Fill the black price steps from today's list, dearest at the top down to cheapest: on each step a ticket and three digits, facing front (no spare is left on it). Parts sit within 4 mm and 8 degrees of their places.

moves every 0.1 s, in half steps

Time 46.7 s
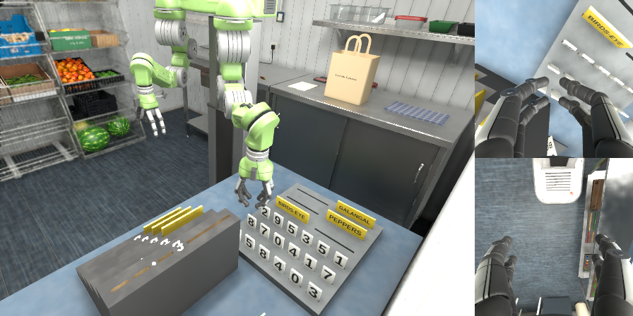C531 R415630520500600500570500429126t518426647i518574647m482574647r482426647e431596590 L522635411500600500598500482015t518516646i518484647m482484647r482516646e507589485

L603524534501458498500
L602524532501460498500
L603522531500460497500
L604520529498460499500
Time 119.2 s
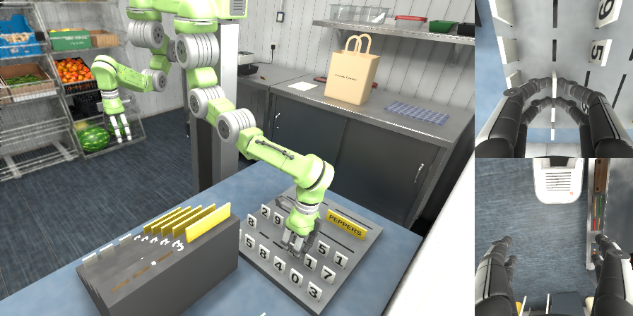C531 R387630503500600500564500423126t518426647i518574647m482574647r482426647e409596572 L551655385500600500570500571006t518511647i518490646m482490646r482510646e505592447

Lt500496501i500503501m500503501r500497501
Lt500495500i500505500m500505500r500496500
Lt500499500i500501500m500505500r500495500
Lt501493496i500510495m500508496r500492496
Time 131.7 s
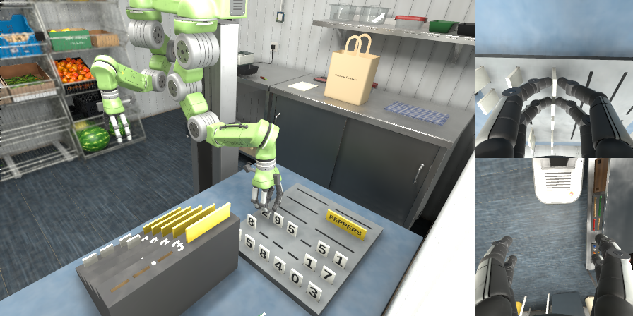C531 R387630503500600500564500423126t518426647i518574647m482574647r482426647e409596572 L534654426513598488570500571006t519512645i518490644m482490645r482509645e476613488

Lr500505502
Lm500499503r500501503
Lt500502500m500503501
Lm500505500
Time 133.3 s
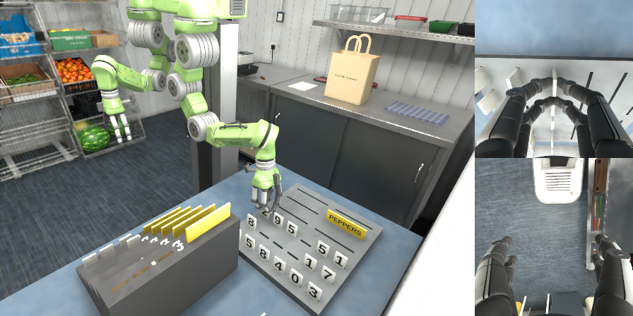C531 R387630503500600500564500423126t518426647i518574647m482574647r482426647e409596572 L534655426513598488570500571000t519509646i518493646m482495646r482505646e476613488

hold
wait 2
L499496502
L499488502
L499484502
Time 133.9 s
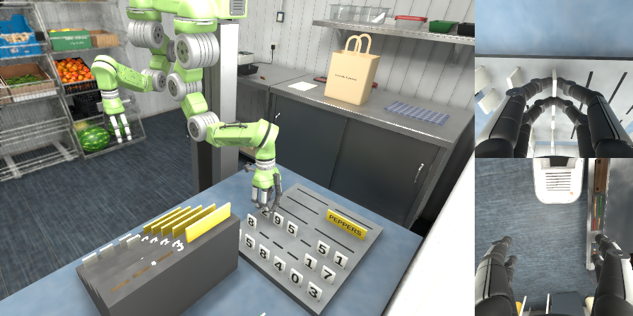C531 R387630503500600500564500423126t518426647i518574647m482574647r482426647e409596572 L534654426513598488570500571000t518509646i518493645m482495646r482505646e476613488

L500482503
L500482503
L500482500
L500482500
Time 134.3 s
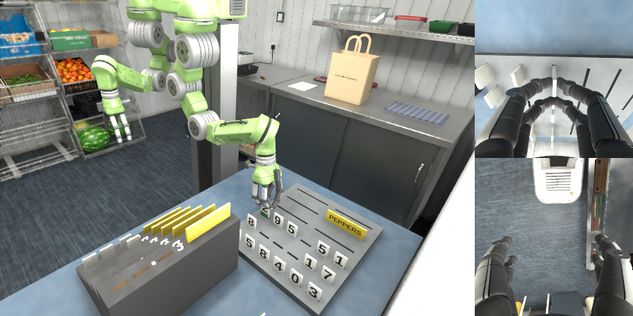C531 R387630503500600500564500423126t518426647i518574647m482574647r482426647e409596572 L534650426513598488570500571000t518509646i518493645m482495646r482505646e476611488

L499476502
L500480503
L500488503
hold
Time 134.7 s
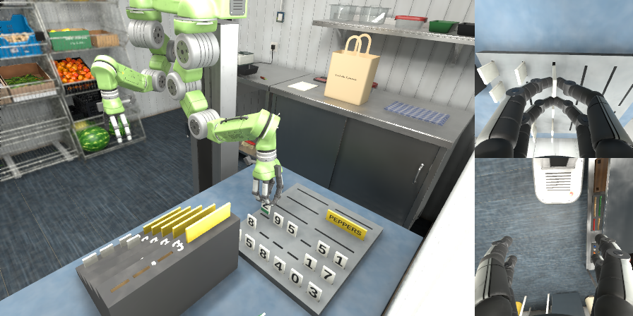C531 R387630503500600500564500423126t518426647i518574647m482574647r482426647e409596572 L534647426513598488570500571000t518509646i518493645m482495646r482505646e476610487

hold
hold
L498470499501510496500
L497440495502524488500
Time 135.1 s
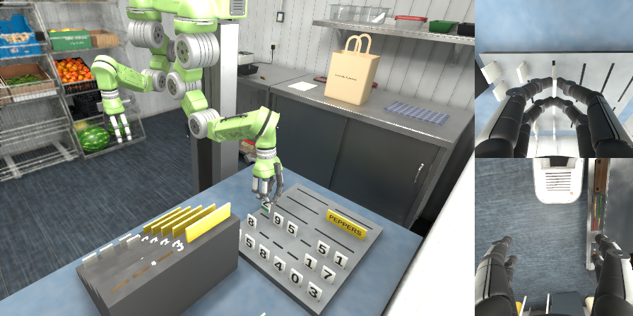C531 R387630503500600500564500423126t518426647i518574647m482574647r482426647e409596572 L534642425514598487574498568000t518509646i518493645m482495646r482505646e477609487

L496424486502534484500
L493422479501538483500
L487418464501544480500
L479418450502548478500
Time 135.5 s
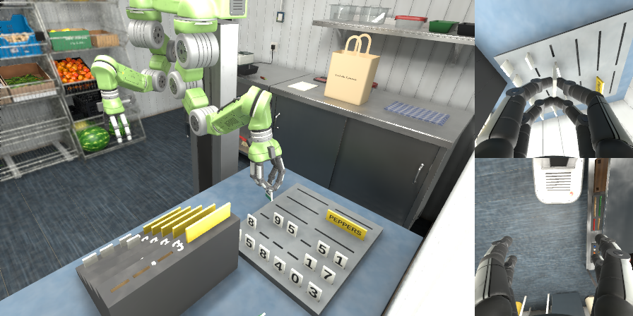C531 R387630504500600500564500423126t518426647i518574647m482574647r482426647e409596572 L532626419523596483589486543000t518509646i518493645m482495646r482505646e478605484

L467424435502550478500
L456432430502548478500
L442442428501546480500
L428452433499546482500
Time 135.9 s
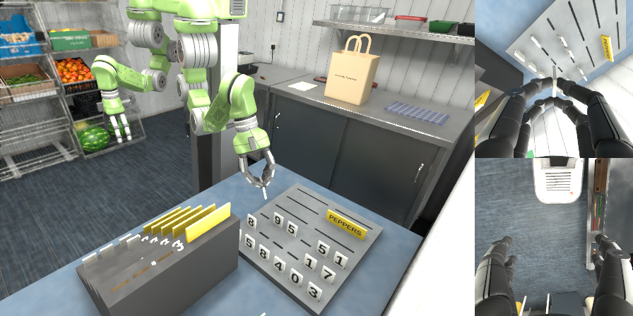C531 R387630503500600500564500423126t518426647i518574647m482574647r482426647e409596572 L522612404531592475595471510000t518509646i518493645m482495646r482505646e479602476

L418460440498544483500
L409466448498542486500
L404474457500540487500e479494488
L399478463499538489500e477492494
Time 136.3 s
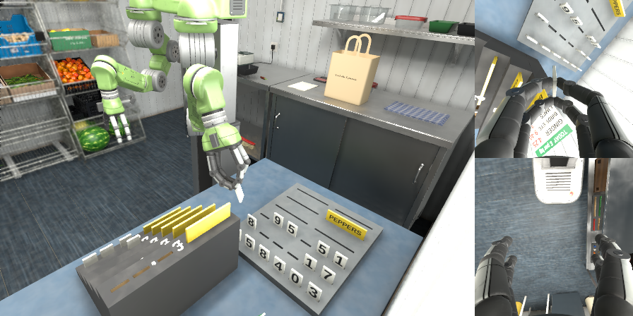C531 R387630503500600500564500423126t518426647i518574647m482574647r482426647e409596572 L502606392532588465590460481000t518509646i518493645m482495646r482505646e475600472

L396484471499536492500t500484492i499523488e477496497
L395488475498534493500i499523488e475500496
L392494478497532495500i499523488e477502494
L391498483498530496500i499523487
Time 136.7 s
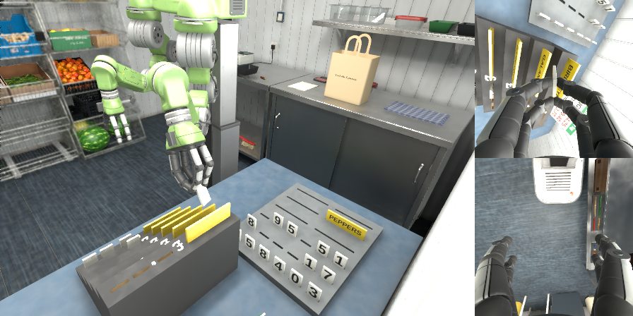C531 R387630503500600500564500423126t518426647i518574647m482574647r482426647e409596572 L479604386527586457580455461000t518509646i518493646m482495646r482505646e469600471

L392504485500528497500i499523487
L393510487498526499500i499523487
L393518487499524502500i499523487
L395524488499522504500i499523487
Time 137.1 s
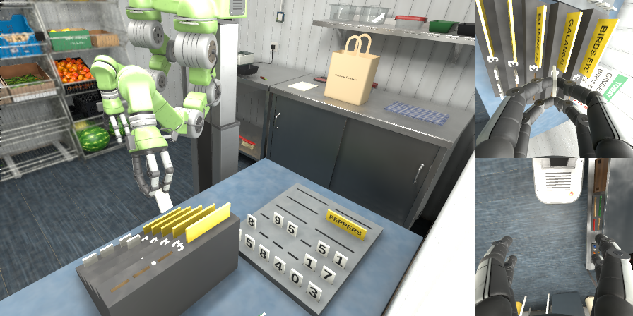C531 R386630503500600500564500423126t518426647i518574647m482574647r482426647e409596572 L456607382520586452571454447000t518509646i518493646m482495646r482505646e463601469

L398534488499520504500i498523487
L403544487498518506500i498523487
L411554483499514507500i498523487
L421566481499512507500i498523487
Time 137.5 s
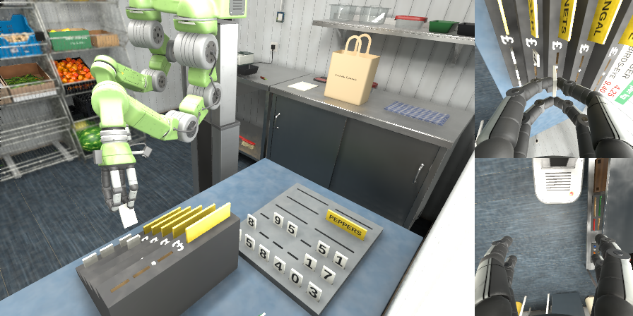C531 R386630503500600500564500423126t518426647i518574647m482574647r482426647e409596572 L435617378512586450566456439000t518509646i518493646m482495646r482505646e458604468

L435576479498512509500i498523487
L453580478500510510500i498523487
L475568483500506510500i498523487
L492554488499504507500i498523487
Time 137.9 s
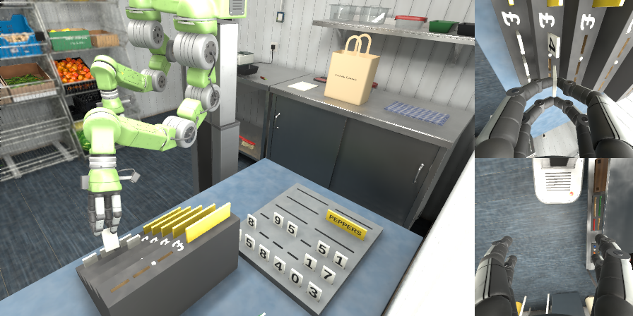C531 R386630503500600500564500423126t518426647i518574647m482574647r482426647e409596572 L426632374504587450565460435000t518509646i518493646m482495646r482505646e457609467

L502540494499502504500i498523487
L507528495i498523487
L504514498499500502500i498523487
Li498523487
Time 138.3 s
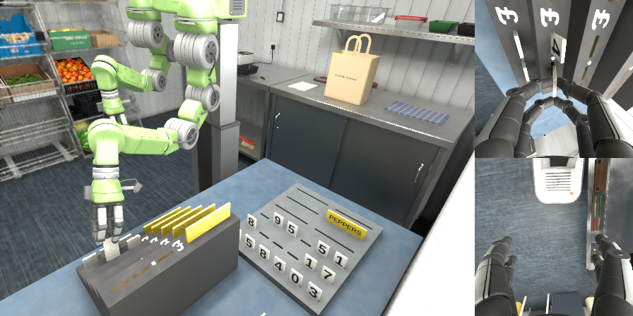C531 R387630503500600500564500423126t518426647i518574647m482574647r482426647e409596572 L426638373502586450565461435000t518509646i518493646m482495646r482505646e458611468

Li498522487
Li498522487
L503500502i498522487
L502504504497500500500i498522488
L503510505494500501500i498522488
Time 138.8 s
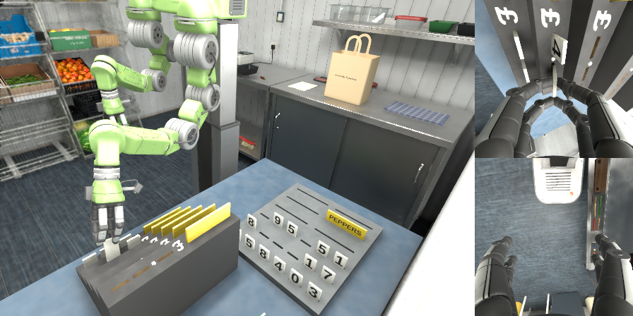C531 R386630503500600500564500423126t518426647i518574647m482574647r482426647e409596572 L426639373502586449565460435000t518509646i518493645m482495646r482505646e458611469

L501508508i498522488
L500504510502498501500i498522488
L503500502513496506500i498522488
L509498492527496511500i498522488
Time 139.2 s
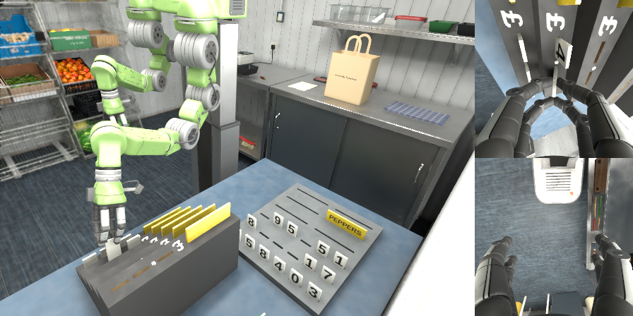C531 R386630504500600500564500423126t518426647i518574647m482574647r482426647e409596572 L427640374500588453567465435000t518509646i518493646m482495646r482505646e459611469

L512498482534496515500i498522487
L513502477536496516500i498523487
L511510476537498514500i498523487
L509516479534500512500t501484492i498522488
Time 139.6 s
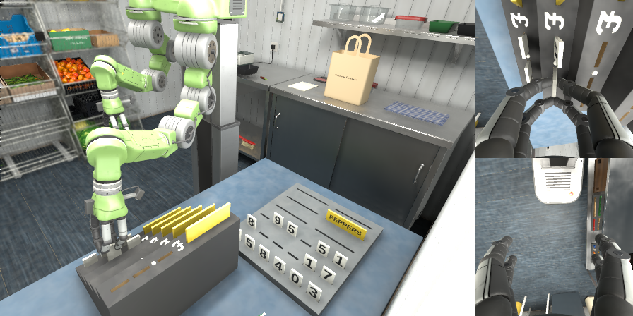C531 R386630503500600500564500423126t518426647i518574647m482574647r482426647e409596572 L429641369491597478571491430000t518509645i518493646m482495646r482505646e458603455

L506512487522500507500i497522488
Li497522487
Li497522488
Li497522488
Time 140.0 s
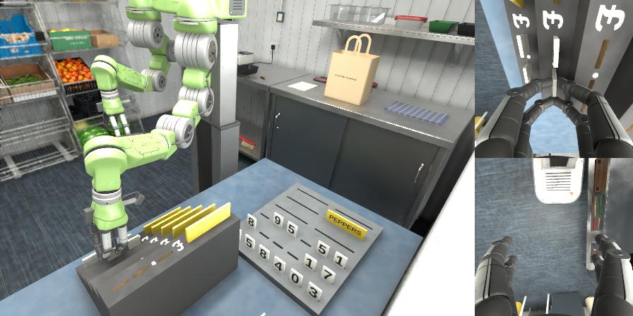C531 R387630503500600500564500423126t518426647i518574647m482574647r482426647e409596572 L429643368489598485571497430000t519509646i518493646m482495646r482505646e458599449

Li498522488
Li498522488
Lt500492497i499512495m500514494r500486494
Lt500501500i500501500m500501500r500499500
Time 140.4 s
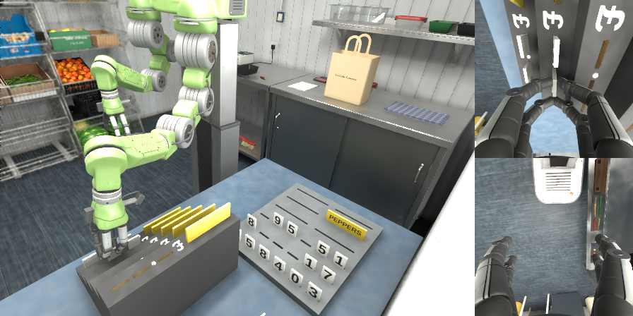C531 R387630503500600500564500423126t518426647i518574647m482574647r482426647e409596572 L429643368489598484571497430001t519509646i518492646m482495646r482506646e458600450

Li500499500m500499500r500501500
Lt500501500i500498500m500499500r500501500
Lt500501499i500498499m500498499r500502499
Lt500502499
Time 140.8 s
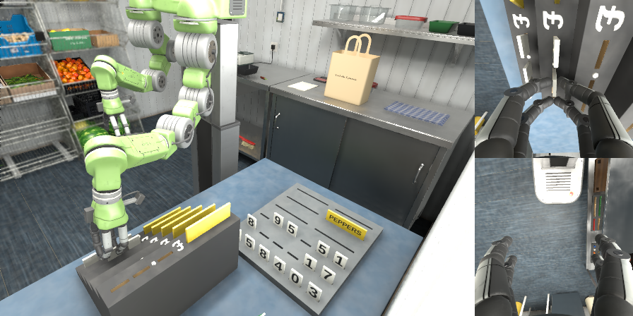C531 R387630503500600500564500423126t518426647i518574647m482574647r482426647e409596572 L429643368489598484571497430005t519511646i518490646m482492646r482508646e458600450

hold
L500498503t500501500i500499500m500498500r500502500
L499496504t500502501i500497501m500494500r500505500
L499490504t500501501i500496501r500505500
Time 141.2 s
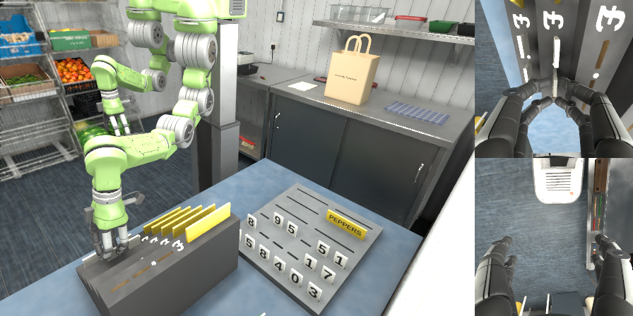C531 R387630503500600500564500423126t518426647i518574647m482574647r482426647e409596572 L429642368489598484571497430009t519513646i518488646m482489646r482511646e458600450

L502474507498498499500t500503501i500495501m500494500r500506500
L510454510497494500500
L526438518492488504500
L549430529486480504500
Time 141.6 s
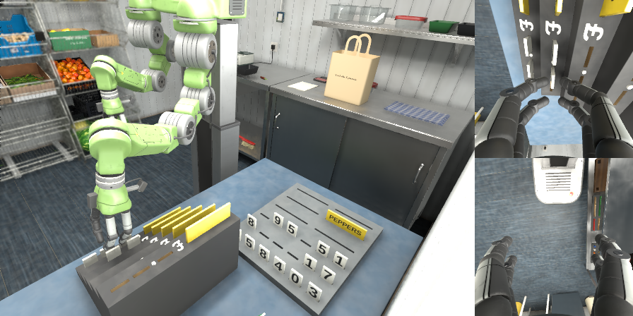C531 R386631503500600500564500423126t518426647i518574647m482574647r482426647e409596572 L433633370489597479575495435015t519516646i518484646m482485646r482516646e459598452

L569432539483474505500t499500500e530512552
L582440545487472507500
L592450545490470510500
L597458542494468511500
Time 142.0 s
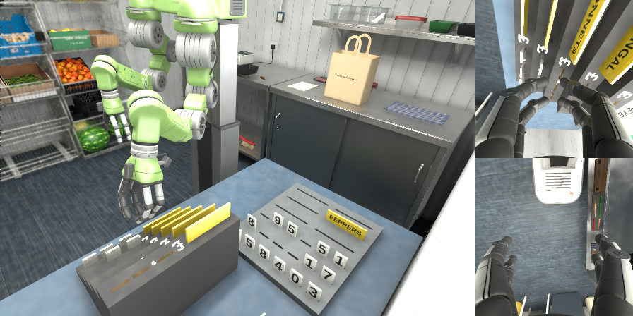C531 R387630503500600500564500423126t518426647i518574647m482574647r482426647e409596572 L450620379489594467588494453016t518516646i518484646m482485646r482516646e466600464

L600466538496466512500
L604472537498464512500
L607478536503464512500
L608484535506464512500e525492517
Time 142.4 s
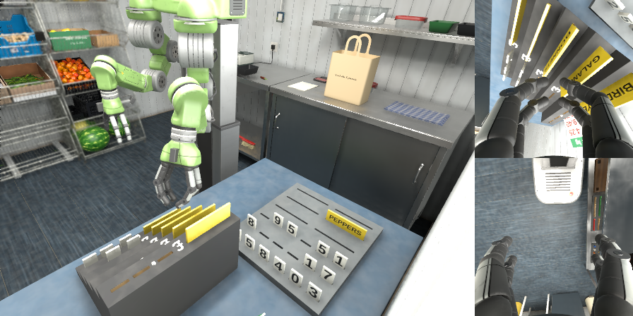C531 R386630503500600500564500423126t518426647i518574647m482574647r482426647e409596572 L472615386489593464597503476016t518516646i518484646m482485646r482516646e472598473

L610492532510462510500e525498504
L610498529511460509500
L609506523514460508500e526490493
L608514522514458508500e531492484
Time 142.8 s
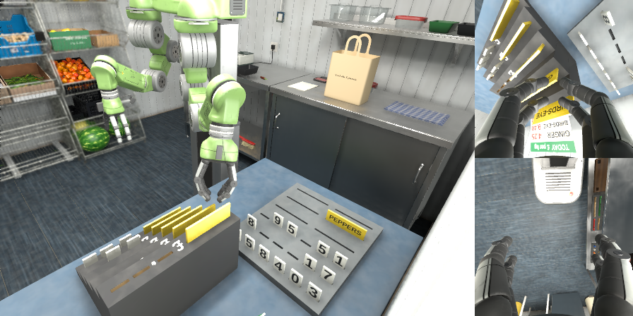C531 R387630503500600500564500423126t518426647i518574647m482574647r482426647e409596572 L495615392491595469599511506016t518516646i518484646m482484646r482516646e477597473

L606524518517456508500e532492479
L604536514519456505500e533490475
Re500502500 L592554507522454502500e528492474
L574572497523452500500
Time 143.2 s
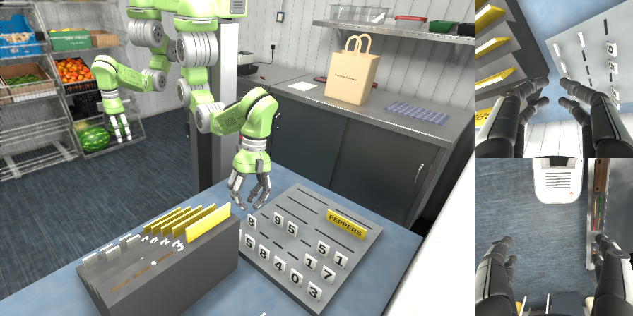C531 R387630503500600500564500423126t518426647i518574647m482574647r482426647e409596572 L516625394495598481591512540016t518516646i518484646m482484646r482516646e484595469

L546584490523454500500
L517586488522458497500
L499578489521462496500
L493564492515470497500
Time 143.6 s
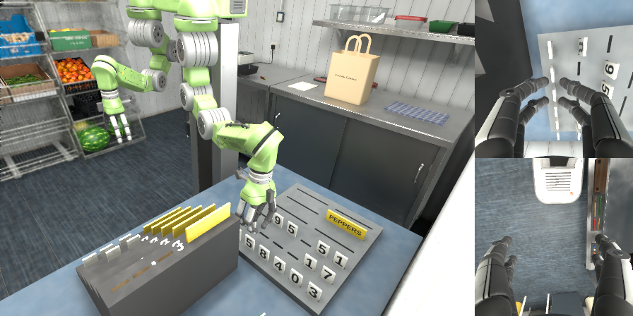C531 R387630503500600500564500423126t518426647i518574647m482574647r482426647e409596572 L520642392499600497575503566016t518516646i518484646m482484646r482516646e487597462

L492548497510478497500
L494534501505488497500
L498520503
hold
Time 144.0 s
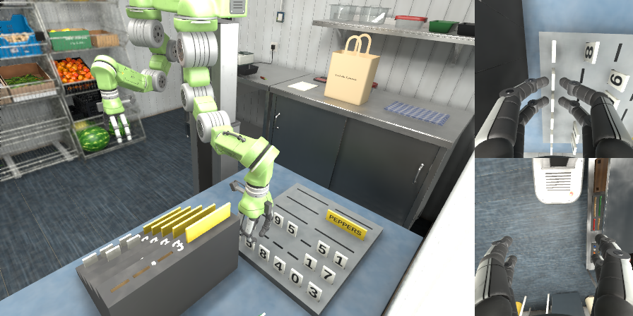C531 R387630503500600500564500423126t518426647i518574647m482574647r482426647e409596572 L520649392500600500570499572016t518516646i518484646m482484646r482516646e487599460

L499500502
hold
hold
L500512500
L500526500t500498500i500502500m500501500r500498500
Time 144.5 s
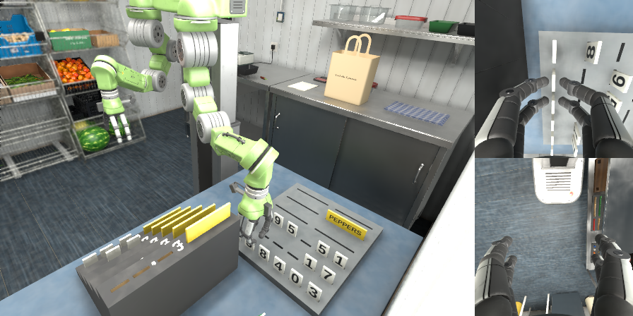C531 R387630503500600500564500423126t518426647i518574647m482574647r482426647e409596572 L520651392500600500570500571016t518516646i518484646m482484646r482516646e487600460

L500530500t500496499i500506498m500505499r500495499
L499522502t500499500i500501500m500501500r500499500
L500512503t500496499i500506498m500506498r500495498
Lt500501501i500498501m500499501r500501501
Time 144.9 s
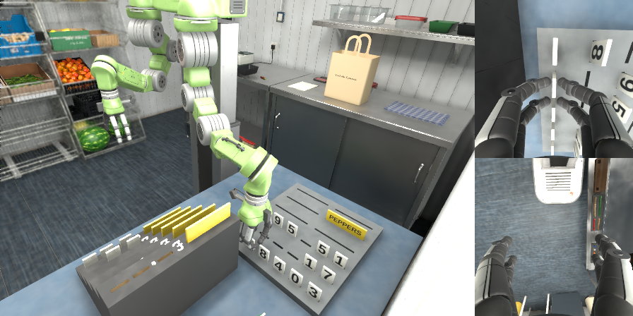C531 R387630503500600500564500423126t518426647i518574647m482574647r482426647e409596572 L520655391501600500570500571008t518512646i518488645m482488645r482512645e486602461

hold
L498498503t500499500i500500501m500499501r500501501
Lt500495500i500504501m500504501r500496501
hold
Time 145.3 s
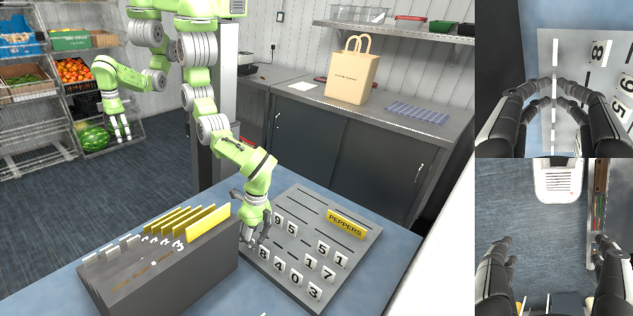C531 R387630503500600500564500423126t518426647i518574647m482574647r482426647e409596572 L519655392501600500570500571006t518510646i518489647m482489647r482512647e486602461

Lt500496500i500505500m500505500r500495500
Lt501500500i500501500m500506500r500494500
L500500503t500497499i500506498m500505498r500495498
Lt500490495i500515493m500513493r500487493
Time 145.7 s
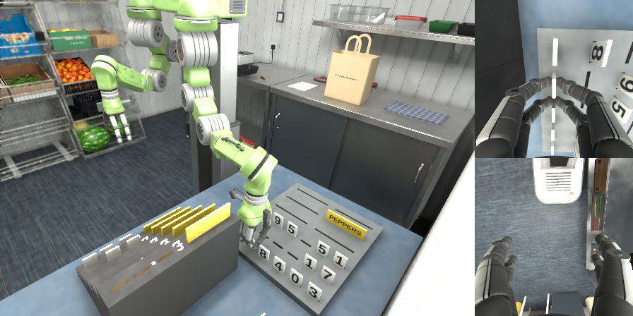C531 R387630503500600500564500423126t518426647i518574647m482574647r482426647e409596572 L520655392501600500570500571003t518509647i518491647m482494647r482507647e486602461

Lt500483491i500524487m500521487r500479487
Lt500481490i500526485m500523486r500477486
Lt500482491
Lt500483491i500525486
hold
L500496503
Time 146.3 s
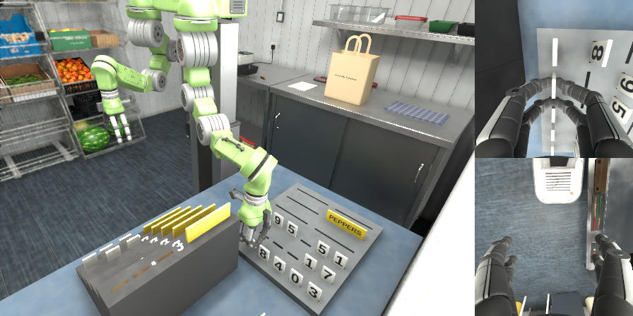C531 R387630503500600500564500423126t518426647i518574647m482574647r482426647e409596572 L520656392501600500570500571000t518508646i518492646m482495645r482505645e486602461

L500490503
L500486500
L500482500
L500482503
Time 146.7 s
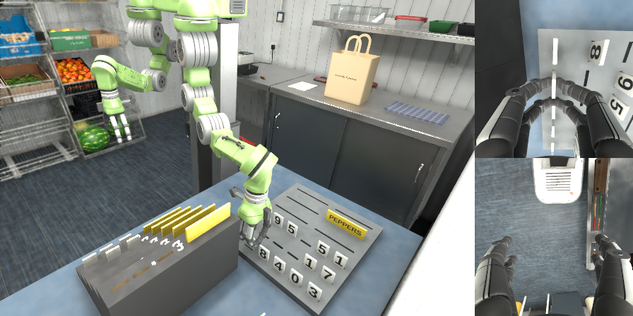C531 R387630503500600500564500423126t518426647i518574647m482574647r482426647e409596572 L520653391501600500570500571000t518508646i518492646m482495645r482505645e486601460

L499482504
L499480502
L499478502
L500476503
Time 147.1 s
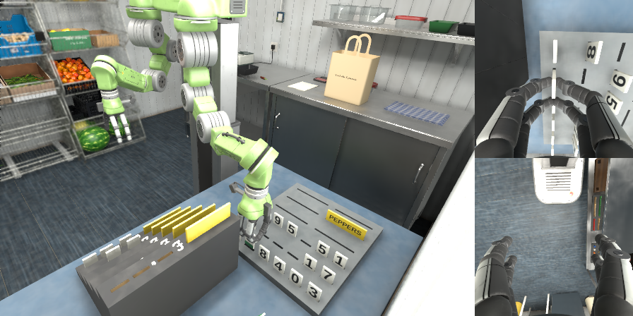C531 R387630503500600500564500423126t518426647i518574647m482574647r482426647e409596572 L519649392501600500570500571000t518508646i518492646m482495645r482505645e486599460

L500482503
hold
hold
hold
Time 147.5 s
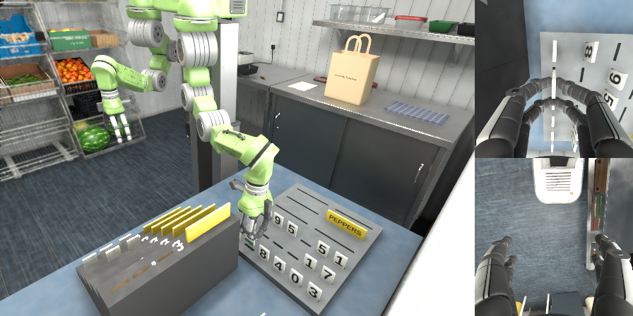C531 R387630503500600500564500423126t518426647i518574647m482574647r482426647e409596572 L520647392501600500570500571000t518508646i518492646m482495645r482505645e487598460

L498466509492504497500
L498432516483510492500
L497408520476516486500
L496398518474520482500e482506539
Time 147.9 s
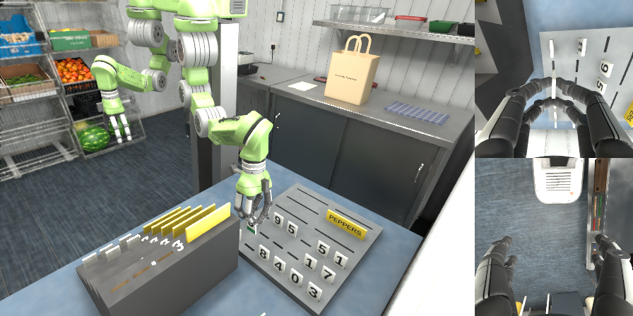C531 R387630503500600500564500423126t518426647i518574647m482574647r482426647e409596572 L519633394508599486576503565000t518508646i518492646m482495645r482505645e484598467

L490390503473522479500
L485392483475524477500
L476396466477524477500
L466406455480522477500
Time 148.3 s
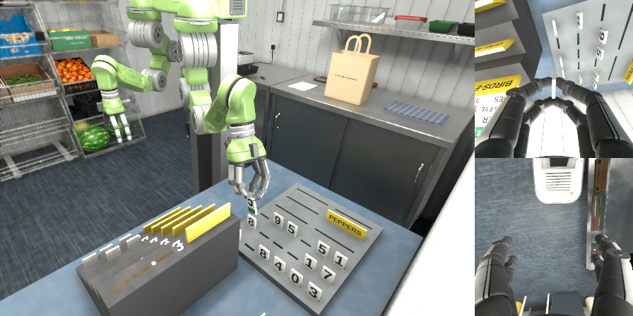C531 R387630504500600500564500423126t518426647i518574647m482574647r482426647e409596572 L516610389520592467586500551000t518508646i518492646m482495645r482505645e481597469

L454414448483520476500
L442424444486522476500
L427436444486522476500
L415448446489522476500
